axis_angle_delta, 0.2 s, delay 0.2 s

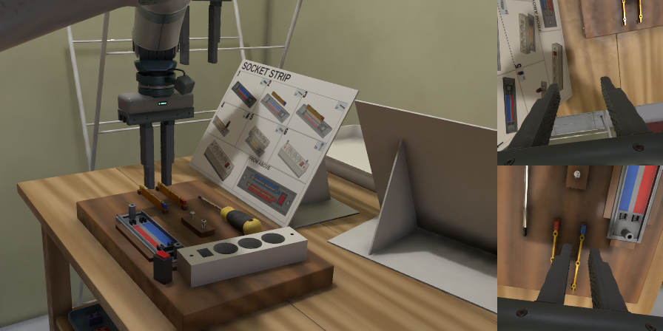R 576 -4 92, 1 0 -100, -99 -15 -1, 24. L 721 164 293, 0 0 -100, -99 -12 0, 56. Base. Camera 276 -952 463, 44 84 -32, 89 -45 5

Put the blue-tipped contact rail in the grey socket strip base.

right position: 0.0 -0.2 0.0
left position: -0.1 -0.1 0.1
base: 0.0 0.0 0.0
